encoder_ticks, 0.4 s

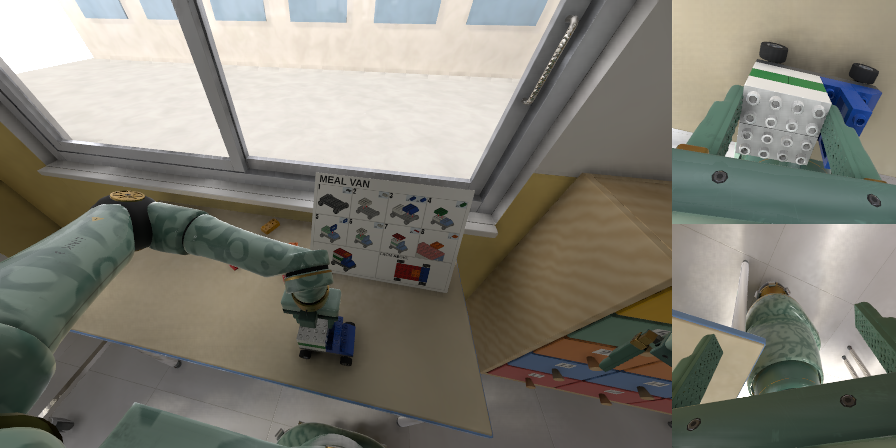R joints 107 97 -107 126 -128 110 -136, 294 -441 201, -15 1 -99, -76 -64 12, 110. L joints 81 32 -104 121 -144 95 68, 349 104 89, 1 1 -100, 5 -100 -1, 62. Torso joints 297. Base. Camera 160 16 614, 68 14 -72, 20 -98 0
3264,3157,826,3481,597,3304,495,110,2971,2415,870,3429,406,3131,2821,62,297,0,0,2048

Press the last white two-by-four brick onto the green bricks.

3265,3159,829,3483,596,3307,493,110,2972,2418,868,3436,403,3133,2823,72,296,0,0,2048
